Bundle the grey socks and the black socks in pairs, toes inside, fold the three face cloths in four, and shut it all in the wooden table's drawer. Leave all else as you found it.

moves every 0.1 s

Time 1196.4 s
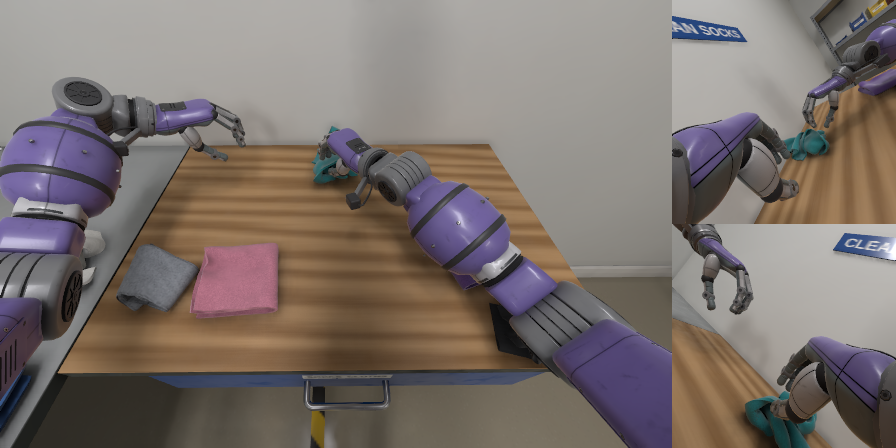C551 R494595371466579551457438566022t515528625i521566625m504565626r488566622e568583274 L443583368540588524424547455032t515477625i521430626m504429625r487429622e412568278 E500550

R499505502
R498508503
R498509504
R497511505
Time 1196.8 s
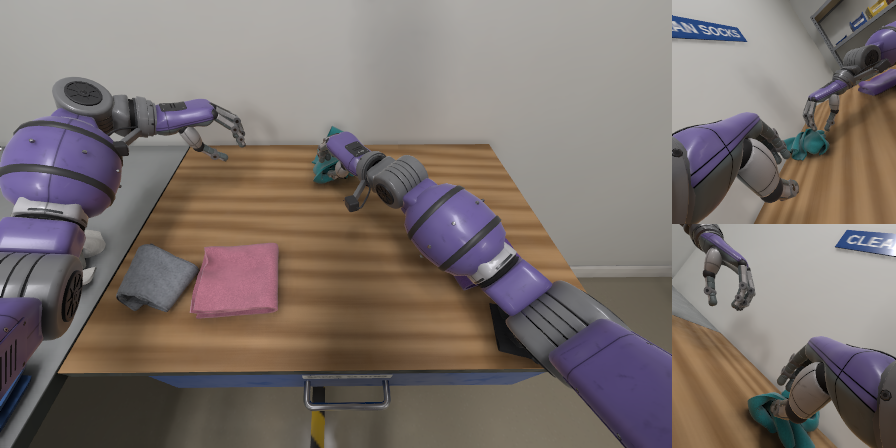C551 R493598372466579551457438566022t515528625i521566625m504565626r488566622e566584274 L443583368540588524424547455032t515477625i521430626m504429625r487429622e412568278 E500550

R496512506
R496510507
R496508507
R497506505
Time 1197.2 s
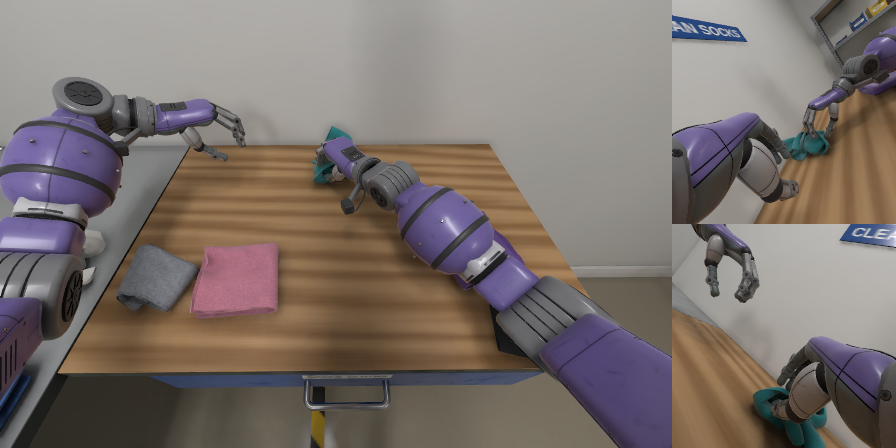C551 R492603375466579551457438566022t515528625i521566625m504565626r488566622e563583275 L443583368540588524424547455032t515477625i521430626m504429625r487429622e412568278 E500550

R497505504
hold
hold
hold
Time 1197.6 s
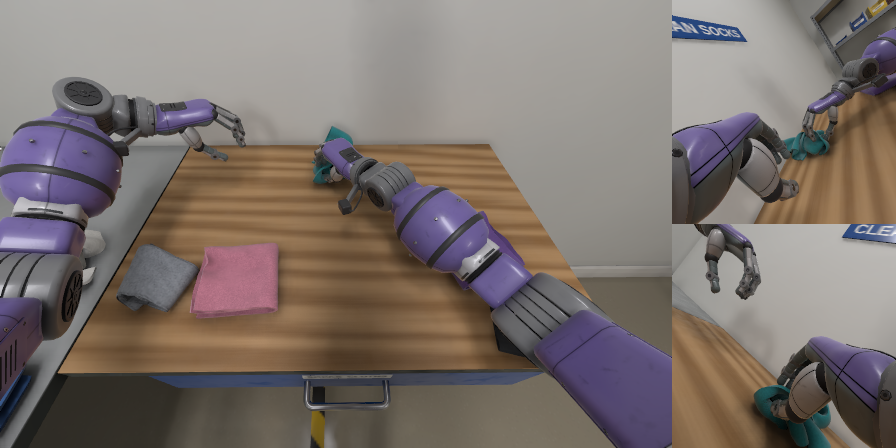C551 R491604376466579551457438566022t515528625i521566625m504565626r488566622e562583276 L443583368540588524424547455032t515477625i521430626m504429625r487429622e412568278 E500550

Rt500506500i500496500m500494500r500494500
hold
Rt500506500i500495500m500494500r500494500
Rt500505500i500495500m500494500r500494500
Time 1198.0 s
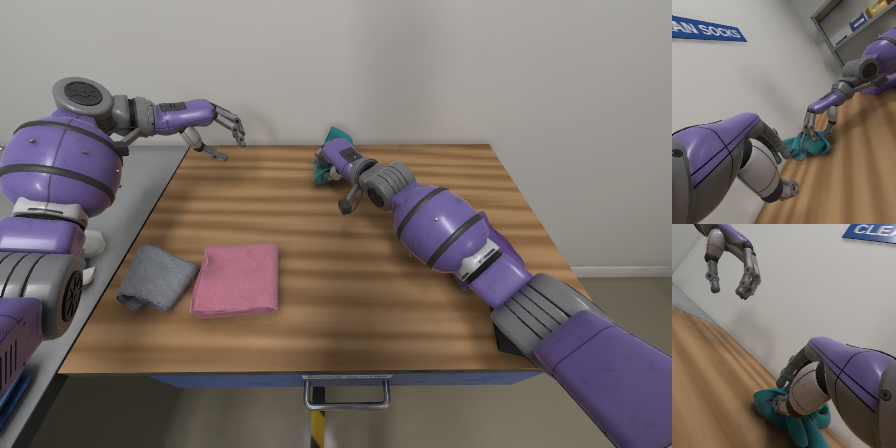C551 R491604376466579551457438566010t515535625i521561625m504559626r488559622e562583276 L443583368540588524424547455032t515477625i521430626m504429625r487429622e412568278 E500550

Rt500505500i500495500m500494500r500494500
Rt500505500i500495500m500494500r500494499
Rt500505500i500495500m500494499r500494499
Rt500506500i500495500m500493499r500495500
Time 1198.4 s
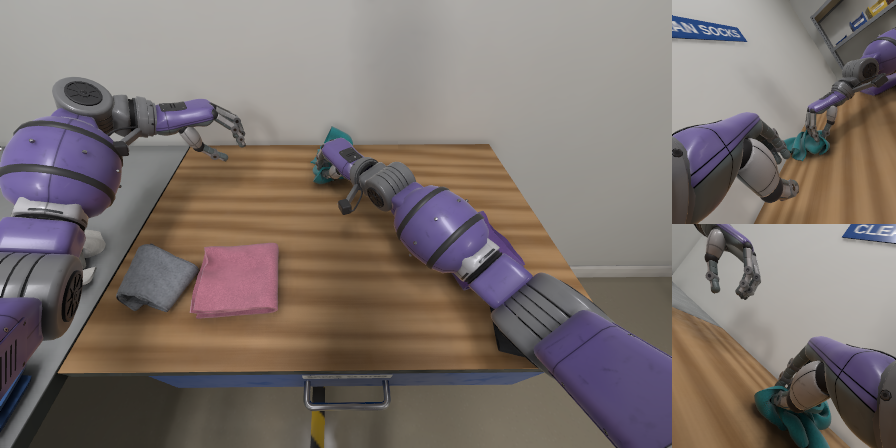C551 R491604376466579551457438566000t515539625i521556626m504552626r488552621e562583276 L443583368540588524424547455032t515477625i521430626m504429625r487429622e412568278 E500550

Rt500508499i500494499m500493499r500495500
Rt500507499i500493499r500496500
Rt500504498i500492498
Rt500506498i499495499
